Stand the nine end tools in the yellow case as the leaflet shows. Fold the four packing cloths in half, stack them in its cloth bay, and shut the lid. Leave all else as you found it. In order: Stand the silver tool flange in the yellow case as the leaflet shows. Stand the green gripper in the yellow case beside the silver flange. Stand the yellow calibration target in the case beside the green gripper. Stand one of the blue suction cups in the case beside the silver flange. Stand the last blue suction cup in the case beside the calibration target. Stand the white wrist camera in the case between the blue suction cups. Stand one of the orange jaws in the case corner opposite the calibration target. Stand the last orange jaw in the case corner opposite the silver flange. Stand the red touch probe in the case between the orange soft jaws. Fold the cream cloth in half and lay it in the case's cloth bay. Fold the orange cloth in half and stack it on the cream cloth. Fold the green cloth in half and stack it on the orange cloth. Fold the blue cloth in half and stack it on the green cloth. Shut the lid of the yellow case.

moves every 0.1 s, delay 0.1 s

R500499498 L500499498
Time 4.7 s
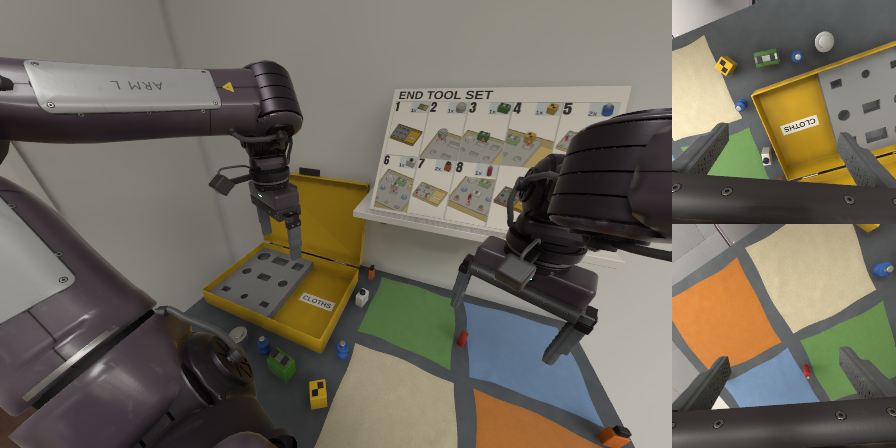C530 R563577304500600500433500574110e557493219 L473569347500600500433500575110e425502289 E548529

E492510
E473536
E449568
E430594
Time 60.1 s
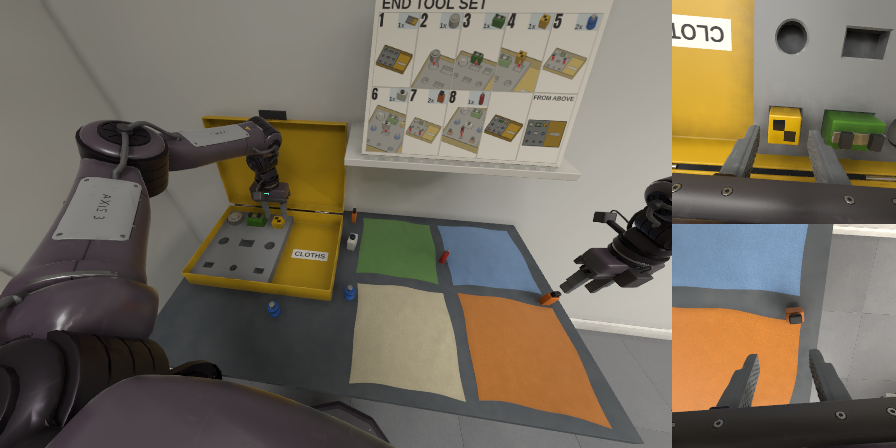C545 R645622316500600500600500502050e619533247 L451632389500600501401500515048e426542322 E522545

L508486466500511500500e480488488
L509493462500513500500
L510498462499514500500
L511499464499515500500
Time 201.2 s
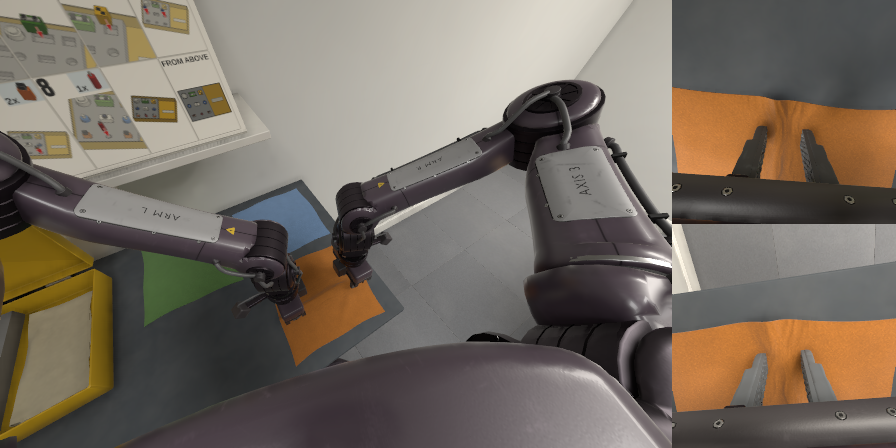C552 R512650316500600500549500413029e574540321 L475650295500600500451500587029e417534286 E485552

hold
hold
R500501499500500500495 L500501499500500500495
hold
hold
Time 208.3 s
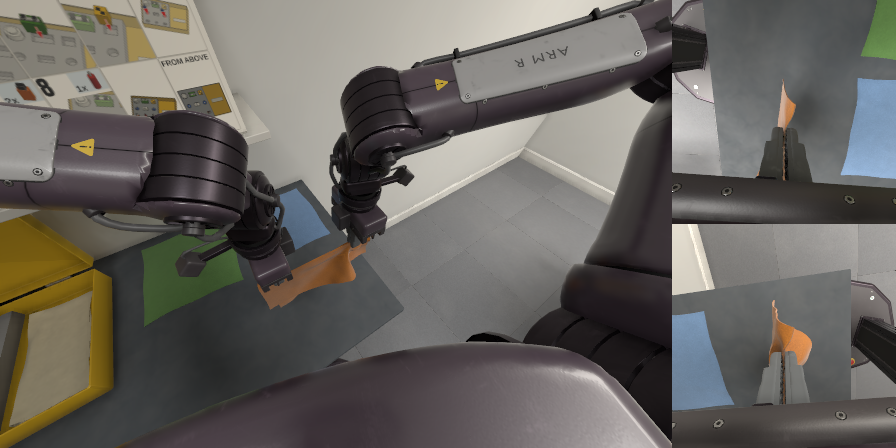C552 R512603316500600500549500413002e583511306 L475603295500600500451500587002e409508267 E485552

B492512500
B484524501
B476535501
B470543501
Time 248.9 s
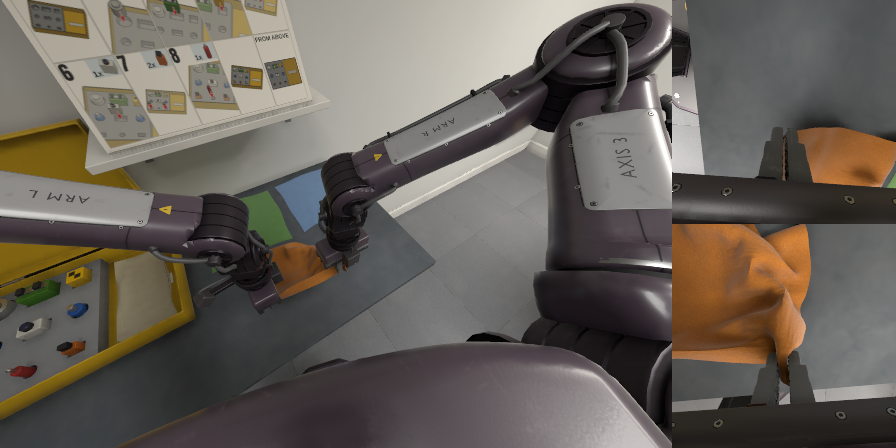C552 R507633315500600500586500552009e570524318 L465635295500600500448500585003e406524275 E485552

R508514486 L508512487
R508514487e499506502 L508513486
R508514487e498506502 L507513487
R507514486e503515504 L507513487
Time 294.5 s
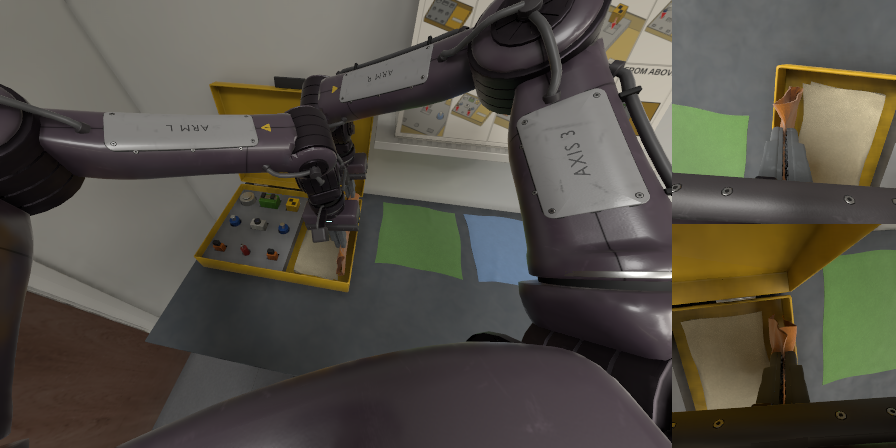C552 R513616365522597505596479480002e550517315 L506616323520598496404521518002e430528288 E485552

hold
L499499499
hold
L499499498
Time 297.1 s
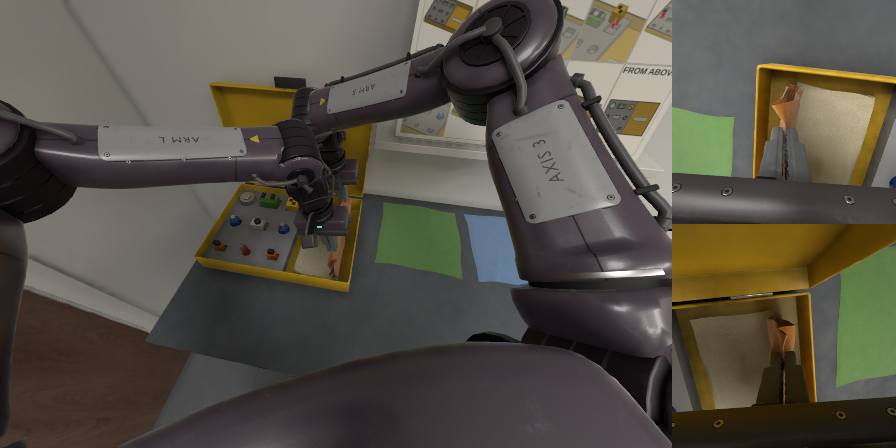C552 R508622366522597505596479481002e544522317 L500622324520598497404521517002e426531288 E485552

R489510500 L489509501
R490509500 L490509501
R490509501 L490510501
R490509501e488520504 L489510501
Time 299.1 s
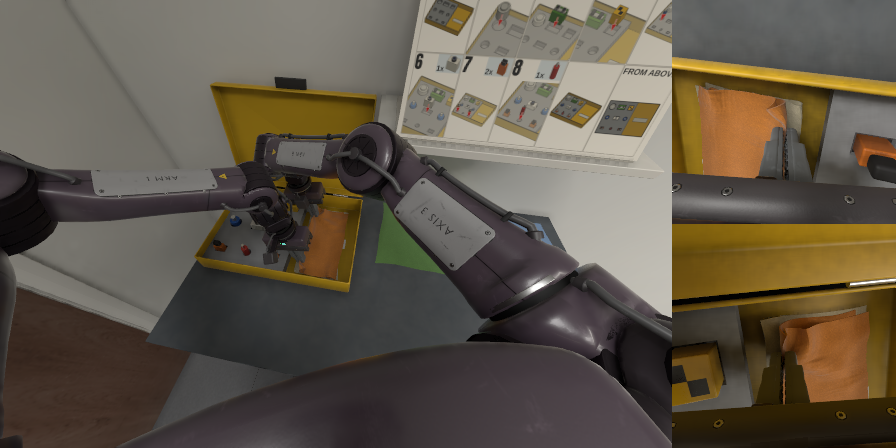C552 R485644370522597505596479481002e517551312 L478644328520598497404521517002e414541285 E485552

R498501498 L498502500
R501501498
L500500499
hold
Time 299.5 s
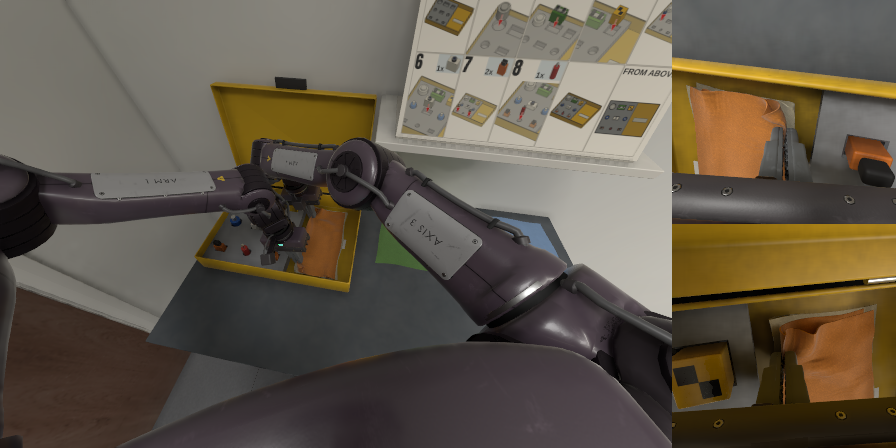C552 R483645370522597505596479481002e514554311 L476646328521598497404521517002e414541285 E485552

hold
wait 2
R503498497 L501499499
R504498496 L502499499
R504499497
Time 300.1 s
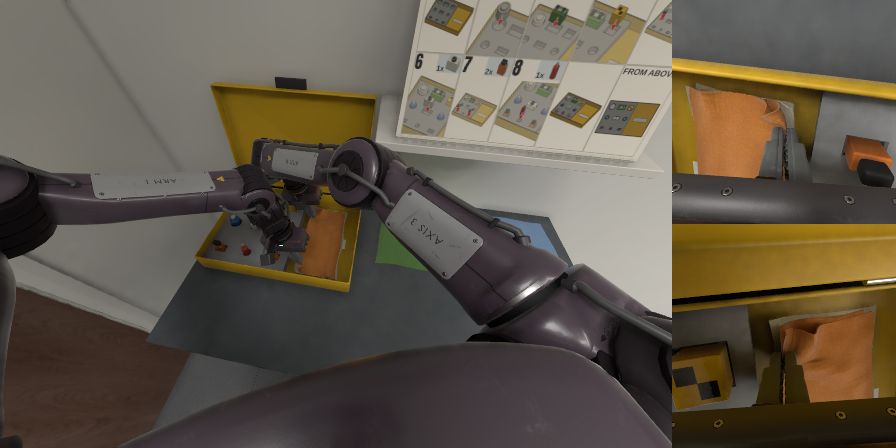C552 R483645370522597505596479481002e514553311 L476646328520598497404521517002e413542285 E485552

hold
hold
R502499497500500500520 L500499500500500500520
hold
hold
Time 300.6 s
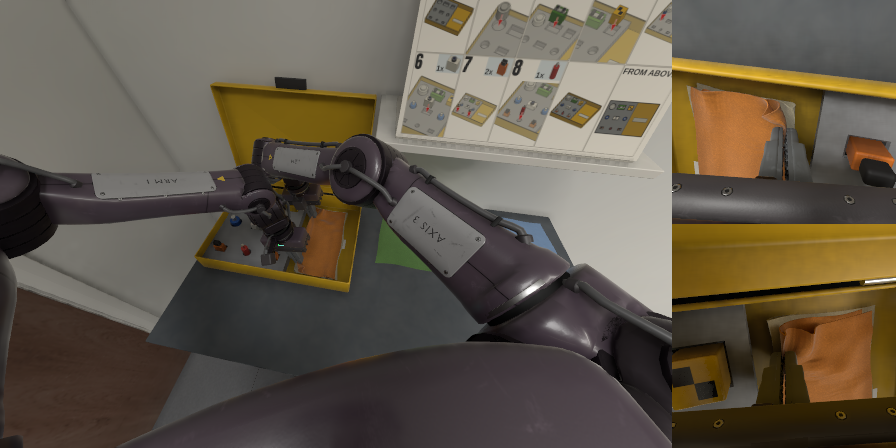C552 R484645370522597505596479481002e515553311 L476646328520598497404521517002e414542285 E485552

hold
hold
hold
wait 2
R501496498 L500496499
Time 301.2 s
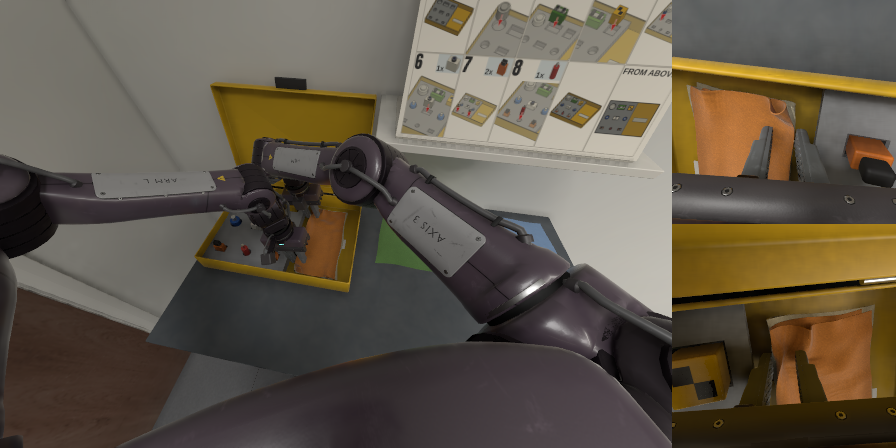C552 R484645370522597505596479481022e515553311 L476646328520598497404521517022e414542285 E485552

R500493499 L499493499499501500500
R499489499 L497488499
R498485498 L497485500500500500500
R499480498 L497482499
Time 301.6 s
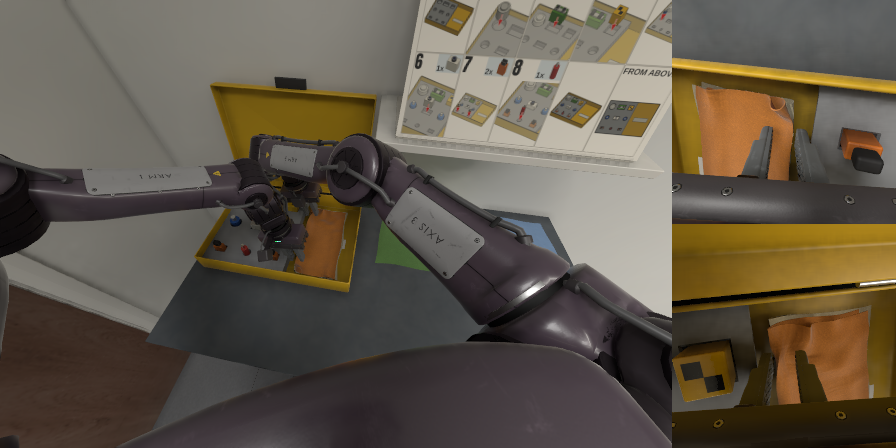C552 R483642371522597505596479481022e514552311 L475642328521598496404521518022e413540284 E485552

R501478497499501501500 L499479498500500501500
R503479496499501502500 L500478498500501502500
R504480495499501502500 L500480497500501502500
R504482495500501503500 L500482497501501502500e503488498
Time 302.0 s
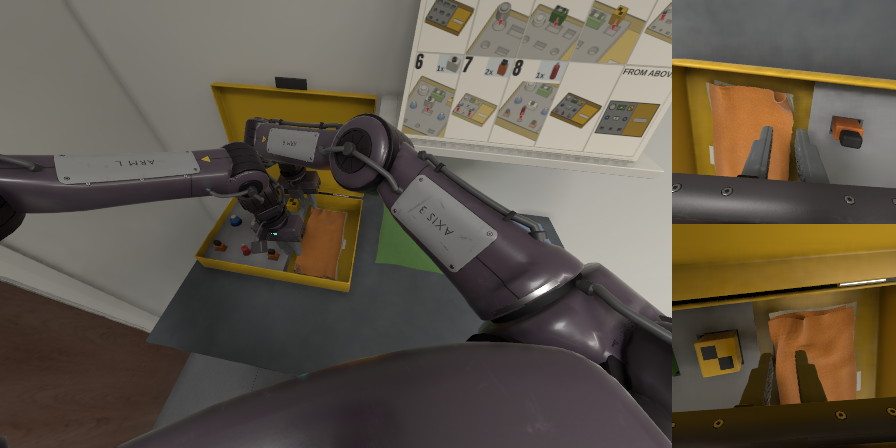C552 R482634370521598504596480481022e516546311 L474634328519598496404520518022e412535283 E485552

R503485495500501503500 L499486497501501503500e505488499
R502489496500501502500 L500490497
R501494496 L500493498500501501500
R501497497
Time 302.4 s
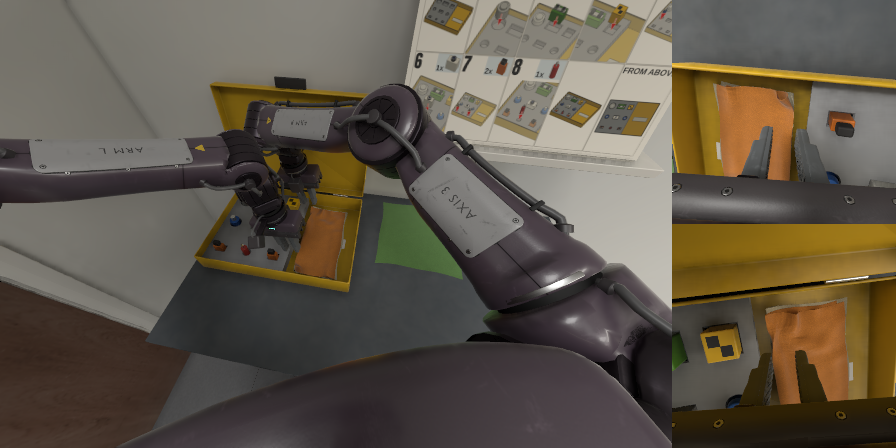C552 R482627369517598504597484479022e521539314 L474628327516599497403516519022e412530282 E485552

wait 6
R501500498
hold
hold
hold
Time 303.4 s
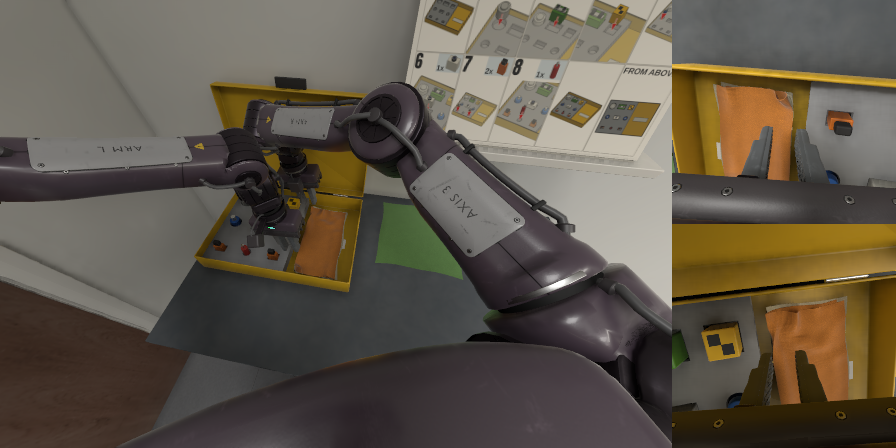C552 R482627369517598503597484479022e521539314 L474627327516599497403516520022e412530281 E485552

R505499495500503501520 L500498496500502501520
R507497490500505501500 L500497492501504502500
R510495484500507502500 L500495487501506502500
R512494479500508503500 L499494483501509502500
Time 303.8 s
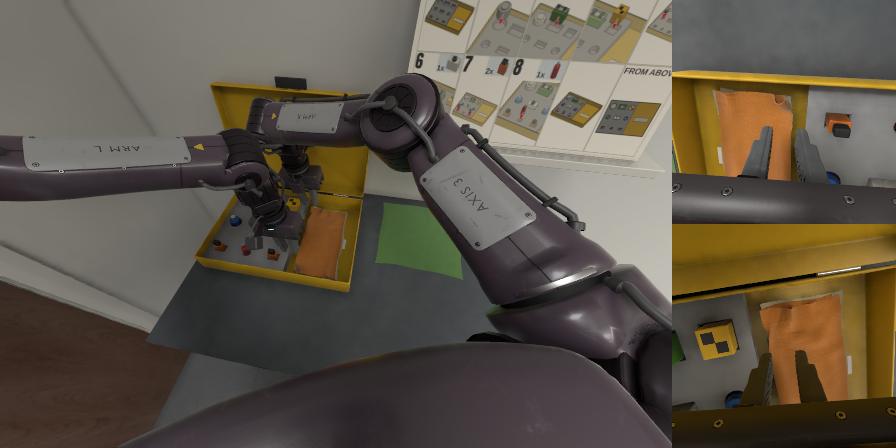C552 R484627366516599503596485475022e525537315 L474627325514599497404514524022e412529281 E485552

R514493475500510503500e533484507 L498494480501511503500
R515493472500512504500 L498494479501512503500
R515494470500512504500 L498494478501512503500
R514495470499512503500e530490501 L498495478501512503500
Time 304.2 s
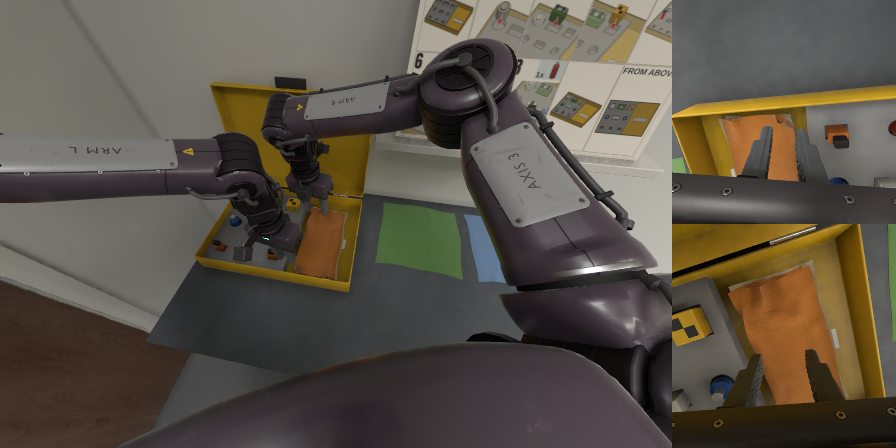C552 R490624356511599501591491459042e541530319 L472624317509599496409510540029e411526279 E485552

R514496470499513503500e526490499 L498497479501513503500e501491496
R514497470500513503500 L497498480501513502500e501491496
R514499469500513503500 L498498480501513502500
R514499469500512502500 L499499481501512502500
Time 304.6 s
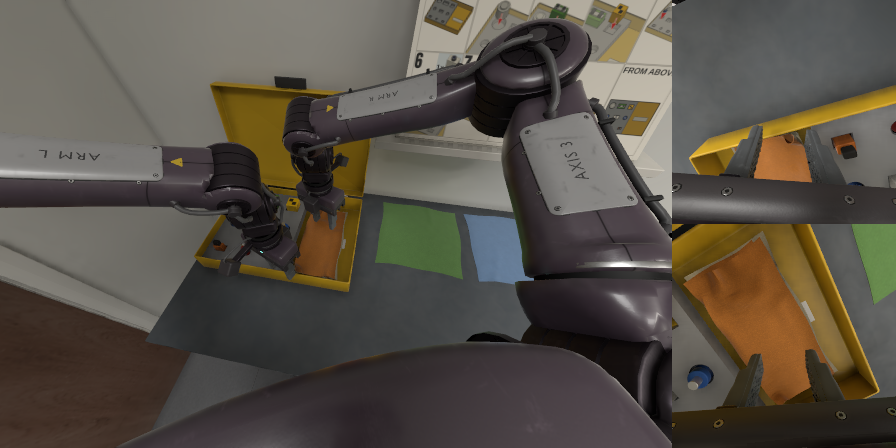C552 R495623345506600499583494444042e556526320 L471623309505600497417506555042e410521276 E485552

R514499469500512502500 L499499481501512502500
R513499469500513502500 L498499481502513502500
R512499468500513502500 L499499482502513502500
R511499469501512502500e518501497 L500499483501512501500
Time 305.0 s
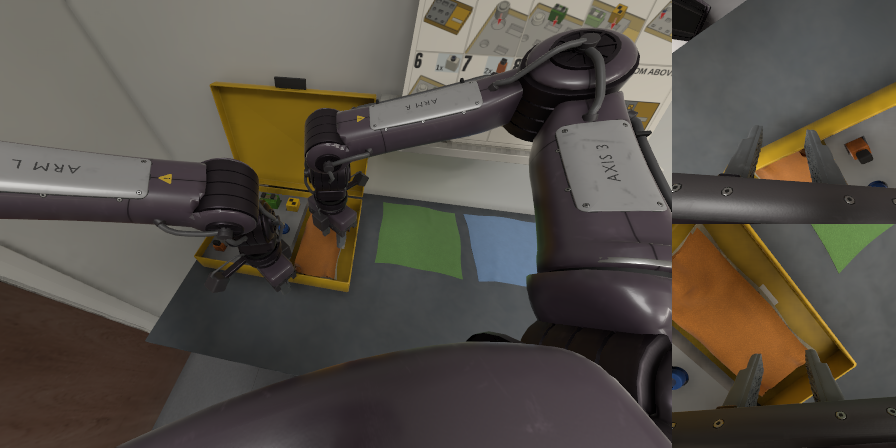C552 R502623330502600499569498428042e568528319 L470623300501600499431502572042e409519275 E485552

R510500473501511501500e512495496 L500499485501510501500
R508499478500509501500e507491495 L500499488501509501500
R505499484500506501500e505494496 L500500492500507500500
R503500490500504500500e503498499 L500500495500504500500
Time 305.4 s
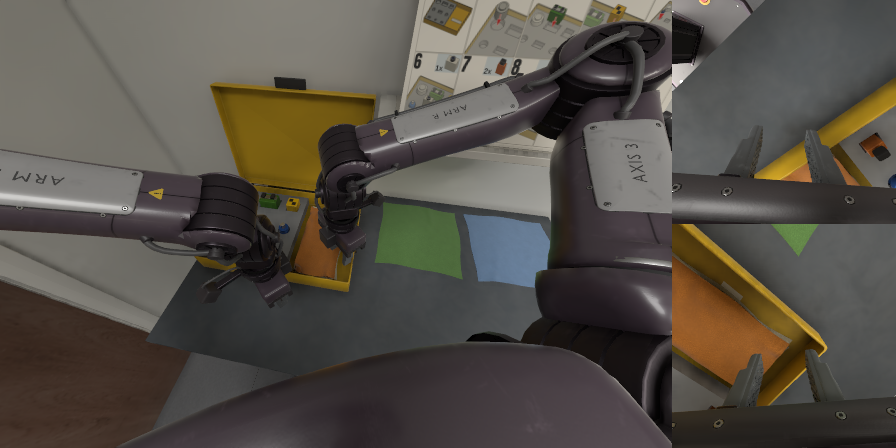C552 R506623319500600500557500418042e574526317 L471623294500600500443500582042e409518274 E485552

R502500495
hold
hold
L500499498
hold
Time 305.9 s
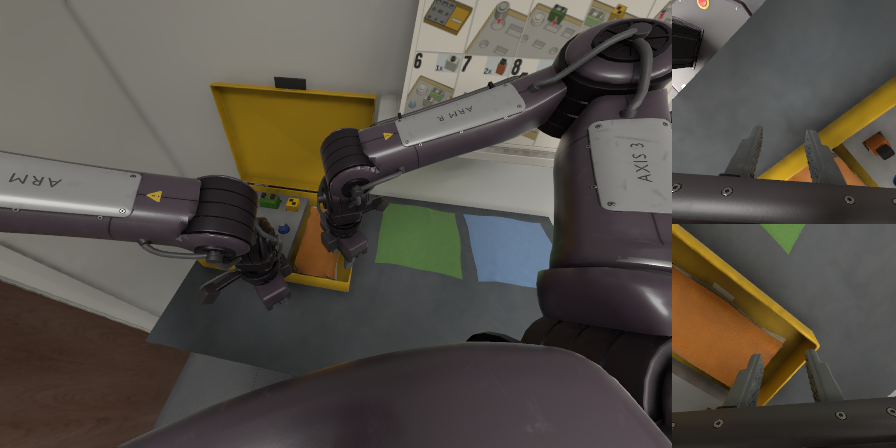C552 R506623317500600500555500417042e575526317 L470623294500600500445500583042e409517274 E485552

hold
R499499499
R498499500
hold
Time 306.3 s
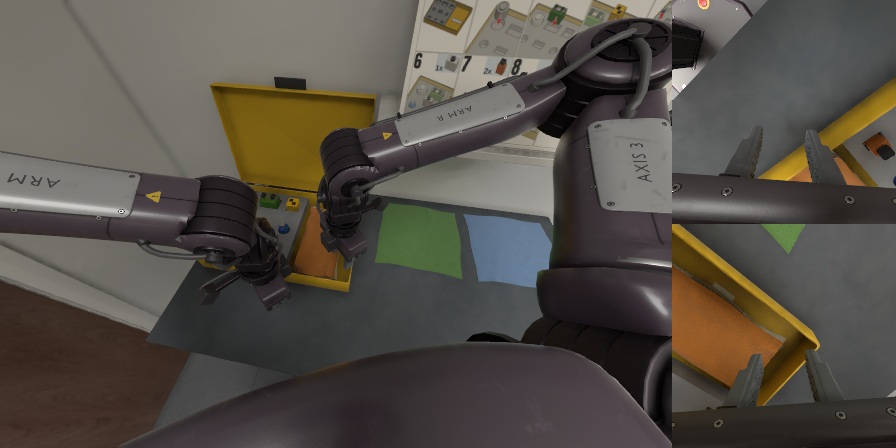C552 R506623317500600500555500417042e574526317 L470623293500600500444500583042e409517274 E485552

hold
hold
B500500498
B499500490
B498500479
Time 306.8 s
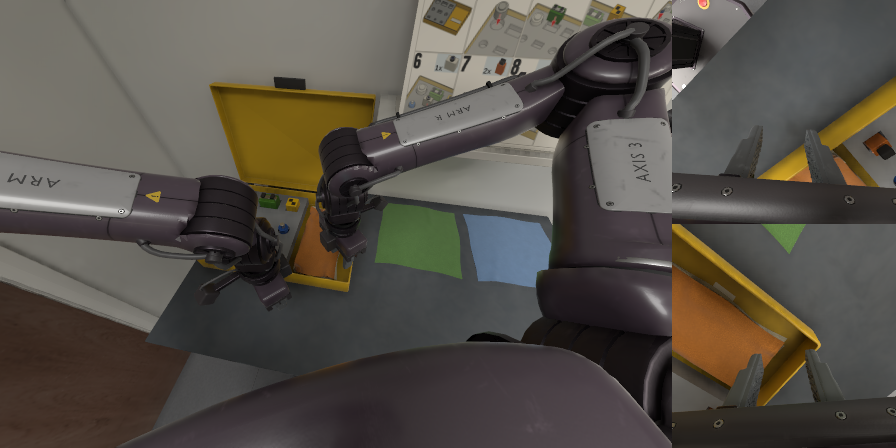C552 R506623317500600500555500417042e574526317 L471623293500600500444500583042e409517273 E485552

B498499466
R501499499500500501500 B497499456
B496499447
B495499439
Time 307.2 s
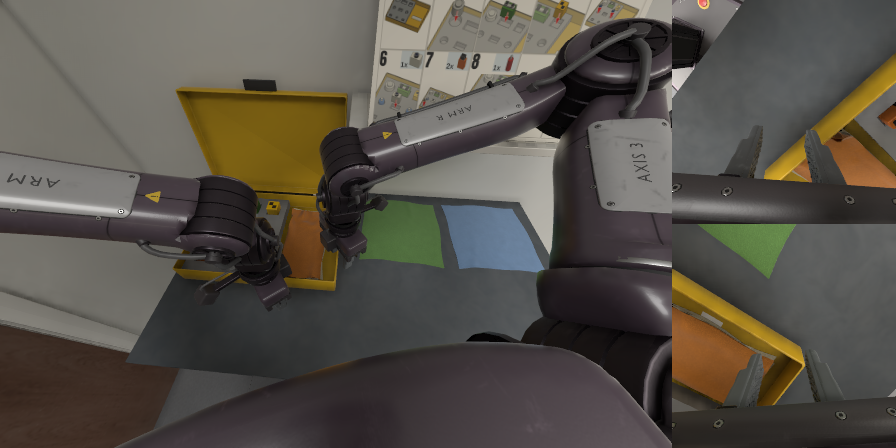C552 R506622317500600500555500417042e573526318 L471623293500600500444500583042e408517272 E485552

B495499432
B495499427
B495499425
B494499424
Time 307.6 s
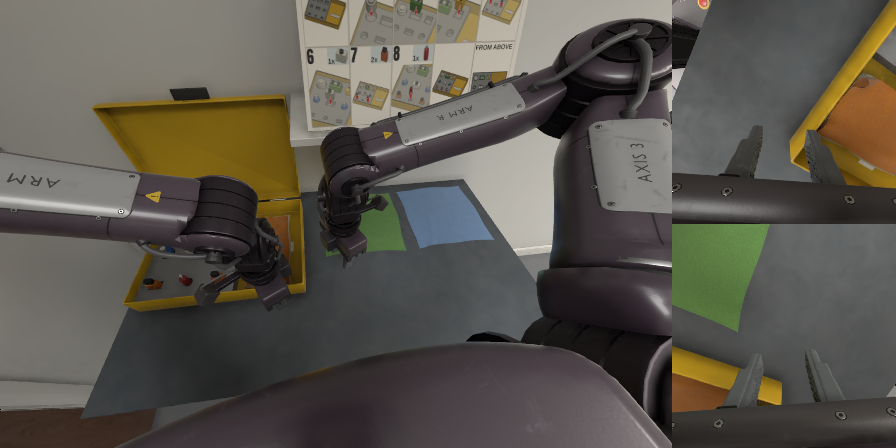C552 R506622317499600500555500417042e572526319 L471623293500600500444500583042e407517271 E485552

B494499425
B495500428
B496500433
B496499440
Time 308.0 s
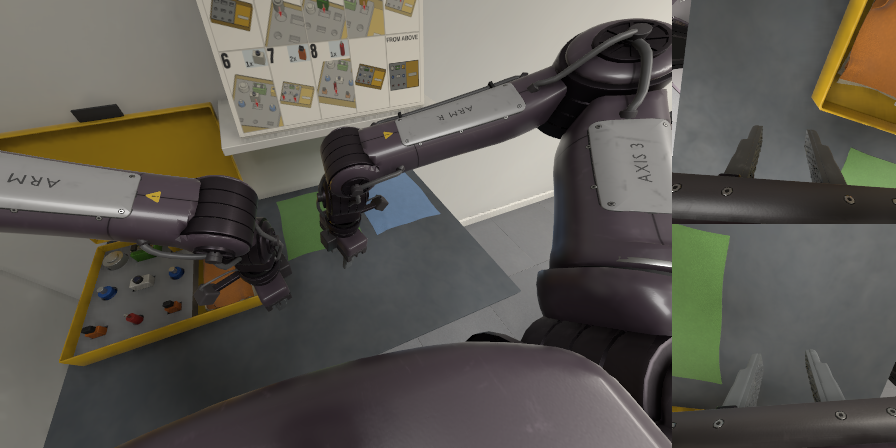C552 R506622317499600500555500417042e574526317 L470622293500600500444500583042e408517274 E485552

B496499448
B497499458
B498499468
B498500480
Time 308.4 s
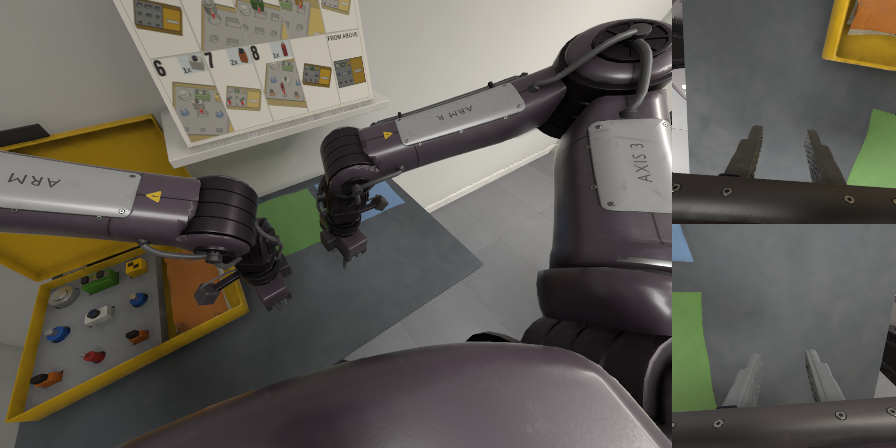C552 R506622318499600500555500417042e573526318 L470623293500600500444500583042e408517273 E485552

B499500491
hold
hold
hold
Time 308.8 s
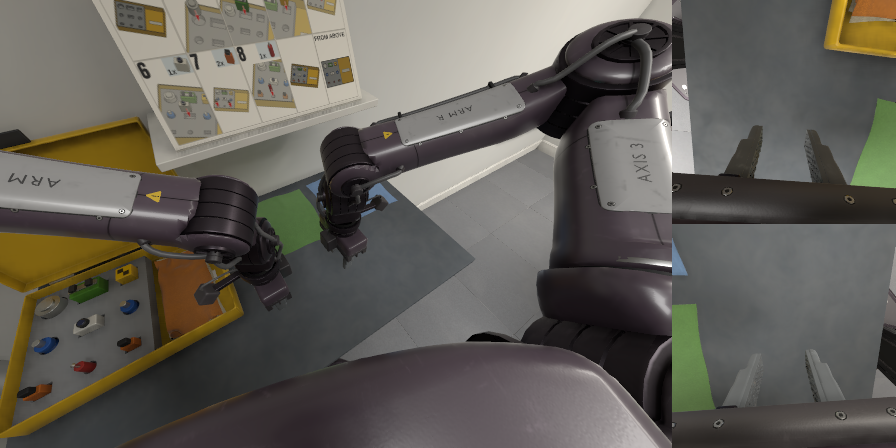C552 R506622318499600500555500417042e575526317 L470623294500600500444500583042e409517274 E485552

hold
hold
R498501502500500500492 L498501503500500500492
R496503507500499500500 L495502508
R494505512500500500500 L492505513
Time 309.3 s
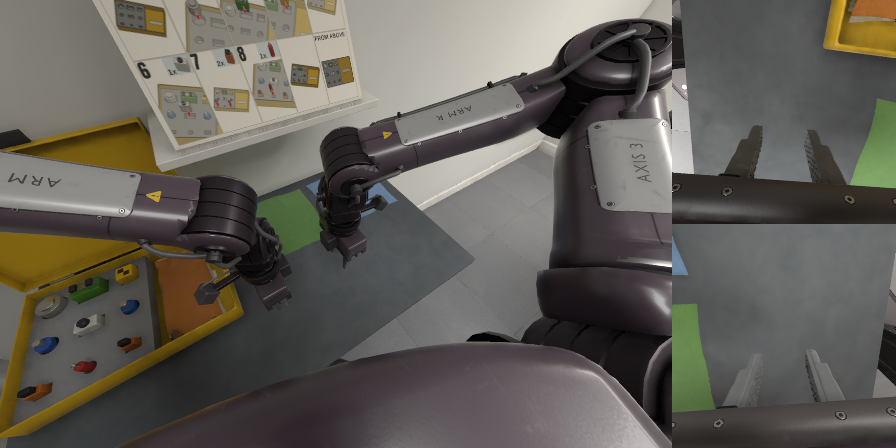C552 R505623318499600500555500417042e574526317 L470623294500600500444500583042e408518274 E485552

R492506516 L490507517500501500500
R490508519500502500500 L489509521500502500500
R489510521 L487510523501502500500
R488512521501502500500 L487511524501502500500e501505504
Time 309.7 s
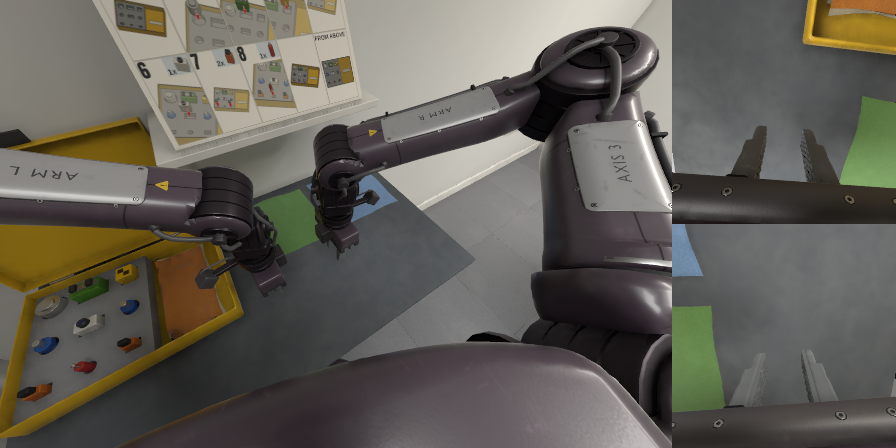C552 R502626325500600499554500416034e570528319 L466626302500600499446500584034e408520274 E485552

R488512521 L487512523
R489512522501501500500 L487512523500501500500
R489513522500501500500 L487513523
R488514522500501500500 L487514523
